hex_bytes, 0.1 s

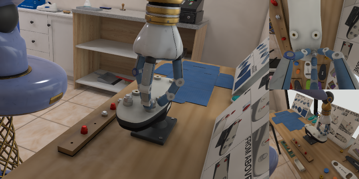R 51 203 448, 0 100 0, 61 1 -79, 23, tips 0 -19 146, 17 10 147, -16 10 146. Base. Camera 356, 3 38 92, 100 -8 0

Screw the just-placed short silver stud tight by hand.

8008008007F77F7556D71800800800800800800800800800800800800
